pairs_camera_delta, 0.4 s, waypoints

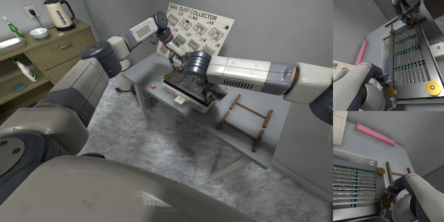R 188 -56 567, 1 57 82, 95 -26 17, 16, tips 16 31 124, 24 61 125, 6 63 125, -10 43 57, -22 42 51. L 57 -239 699, 1 58 81, -96 -22 17, 17, tips 16 -30 124, 24 -63 125, 7 -63 125, -10 -43 57, -22 -42 52. Base. Head 23 54. Camera 520, 0 -58 -81

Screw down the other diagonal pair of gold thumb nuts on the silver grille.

R: position x=-1 y=+2 z=-1 rotation rx=-1.0 ry=+4.7 rz=+6.5 grip=-14 thumb thumb_x=-1 thumb_y=+5 thumb_z=-1 index index_x=-2 index_y=-5 index_z=-1 middle middle_x=+0 middle_y=-5 middle_z=-2 ring ring_x=+0 ring_y=+0 ring_z=+0 little little_x=+1 little_y=+0 little_z=+0 | L: position x=+0 y=+0 z=+1 rotation rx=+0.0 ry=+4.3 rz=+6.8 grip=-15 thumb thumb_x=-3 thumb_y=-11 thumb_z=-3 index index_x=-1 index_y=+5 index_z=-1 middle middle_x=-1 middle_y=+5 middle_z=-2 ring ring_x=+0 ring_y=+0 ring_z=-1 little little_x=+1 little_y=+0 little_z=+0 | base forward=+0 left=+0 turn_left=+0.0
